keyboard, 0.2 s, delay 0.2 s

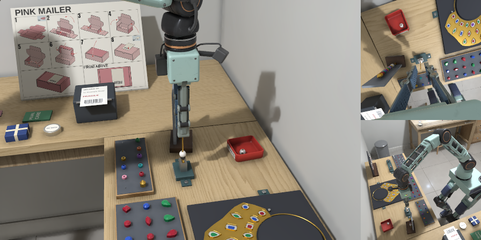R -6 454 721, 0 100 0, 16 0 -99, 26. Base. Camera 594, -1 52 85, 100 2 0

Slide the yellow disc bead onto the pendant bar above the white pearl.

> a29 w7
